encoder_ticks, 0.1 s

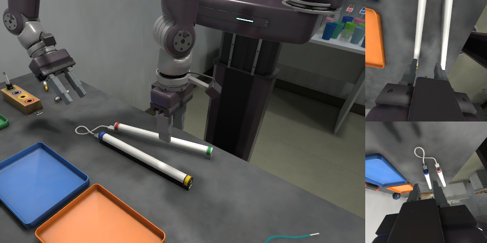R joints 30 71 7 81 42 55 22, 436 -267 124, -4 65 -76, -100 -5 1, 36. L joints -26 54 13 105 -2 9 -60, 384 31 123, -1 1 -100, -100 -5 1, 46. Torso joints 861. Camera 747 290 486, -67 -43 -60, -57 82 6
2390,2855,2130,2968,2523,2669,2298,36,1751,2658,2194,3247,2029,2147,1370,46,861

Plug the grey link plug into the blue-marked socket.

done
